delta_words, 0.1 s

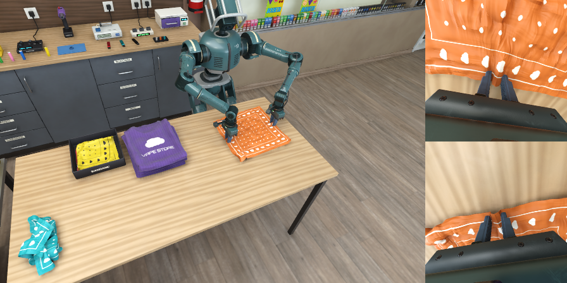R 154 1089 1078, -1 100 -1, -42 0 91, 21. L 454 1089 1244, 0 100 -1, -42 1 91, 21. Base. Camera 1102, 4 72 70, 100 -6 0

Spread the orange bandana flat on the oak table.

R left 1 down 2 close 3 L down 3 close 3 B500500500
